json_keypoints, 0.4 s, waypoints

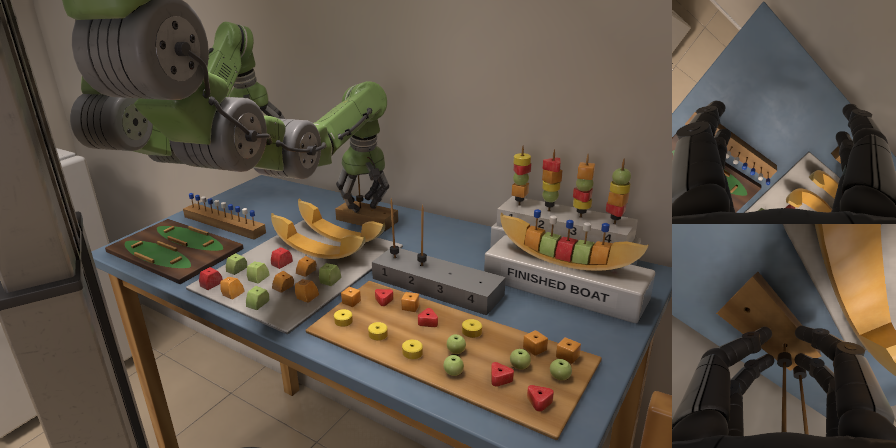R 525 224 55, 2 23 -97, -100 10 0, 25, tips 18 -21 147, 18 20 147, -18 20 147, -18 -20 147. L 362 479 175, 15 14 -98, 94 -31 10, 126, tips 18 74 147, 18 -74 147, -18 -74 147, -18 74 147. Base. Camera 37 -910 583, 31 85 -43, 92 -38 -8
{"right": {"points": [522.7, 196.7, 171.8, 547.6, 221.7, 54.9, 502.8, 226.1, 55.0], "thumb": [18.4, -20.6, 146.5], "index": [18.4, 20.5, 146.9], "middle": [-18.4, 20.5, 146.8], "ring": [-18.4, -20.3, 146.5]}, "left": {"points": [344.7, 462.1, 292.0, 431.5, 456.1, 181.7, 293.4, 501.9, 167.4], "thumb": [18.4, 74.0, 146.6], "index": [18.4, -74.1, 146.5], "middle": [-18.4, -74.1, 146.5], "ring": [-18.4, 74.1, 146.5]}, "base": [0.0, 0.0, 0.000]}

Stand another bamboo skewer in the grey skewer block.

{"right": {"points": [522.8, 196.5, 172.0, 542.5, 222.0, 55.1, 508.2, 225.4, 55.2], "thumb": [18.4, -15.7, 145.5], "index": [18.4, 13.4, 146.0], "middle": [-18.4, 15.1, 145.8], "ring": [-18.4, -16.3, 146.0]}, "left": {"points": [344.7, 462.2, 291.9, 431.6, 456.3, 181.6, 293.5, 502.0, 167.2]}, "base": [0.1, 0.0, 0.000]}
